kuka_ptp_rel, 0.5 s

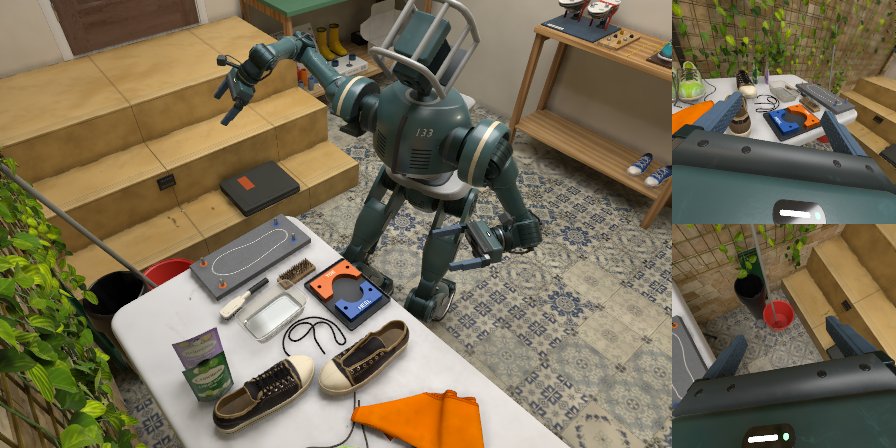R joints 62 116 -33 128 -101 89 47, 315 -529 1039, 45 -51 -73, -56 -80 22, 110. L joints -21 24 43 142 101 -64 136, 346 261 939, 73 -68 -7, -68 -72 -10, 110. Torso joints 253. Base. Camera 1093 501 1759, -57 -43 -70, -60 80 -1

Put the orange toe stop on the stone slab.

R: PTP_REL {A1 -0.23, A2 -0.24, A3 0.11, A4 -0.12, A5 -0.14, A6 0.09, A7 0.05}
L: PTP_REL {A1 0.10, A2 0.10, A3 -0.22, A4 -0.12, A5 -0.17, A6 0.07, A7 0.06}
SET_base({forward 32.5, left -3.1, turn_left -0.63})
